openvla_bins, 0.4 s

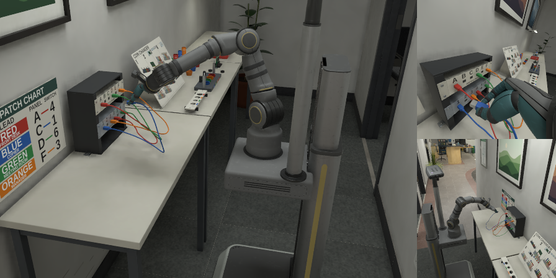R -290 -141 1572, -65 70 30, -6 -44 90, 3, tips 14 28 104, 13 49 105, 5 38 52. Base. Camera 797, 2 -90 -44

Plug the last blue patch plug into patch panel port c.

107 107 179 127 156 142 0 128 126 129 128 130 129 128 128 128 128 128 128
